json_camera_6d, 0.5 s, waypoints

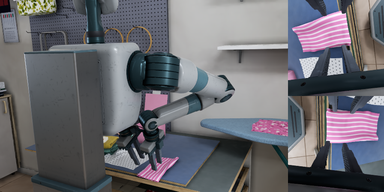R 59 315 1307, 15 83 54, 53 -53 66, 36. L -22 307 1375, 34 83 44, -50 56 -67, 34. Base. Camera 657, -4 -98 -20
{"right": {"position": [0.059, 0.315, 1.307], "rotation": [-0.833, -0.189, 0.520, 0.532, -0.530, 0.660], "gripper": 0.036}, "left": {"position": [-0.022, 0.307, 1.375], "rotation": [0.798, -0.011, -0.602, -0.496, 0.556, -0.667], "gripper": 0.034}, "base": [0.000, 0.000, 0.000]}

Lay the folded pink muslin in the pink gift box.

{"right": {"position": [0.060, 0.335, 1.309], "rotation": [-0.877, -0.158, 0.453, 0.453, -0.585, 0.673], "gripper": 0.036}, "left": {"position": [-0.025, 0.330, 1.355], "rotation": [0.846, -0.038, -0.531, -0.411, 0.587, -0.697], "gripper": 0.037}, "base": [0.000, 0.000, 0.000]}
